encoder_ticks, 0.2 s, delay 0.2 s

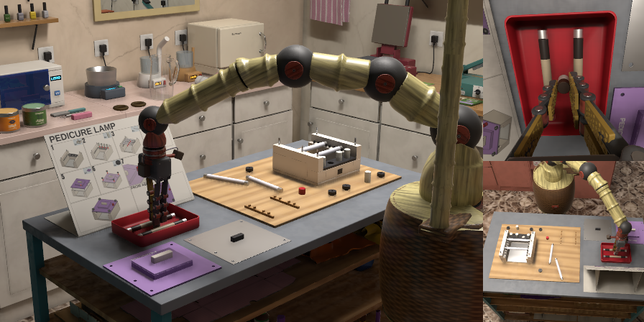R joints -31 56 16 46 0 61 -52, 722 414 46, 1 0 -100, -99 12 -1, 19. Torso joints 264. Base. Camera -692 1731 844, 61 -73 -31, -77 -64 0
1696,2685,2235,2568,2046,2739,1457,19,264,0,0,2048

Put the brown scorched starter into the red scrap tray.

1696,2686,2234,2567,2046,2742,1454,29,264,0,0,2048
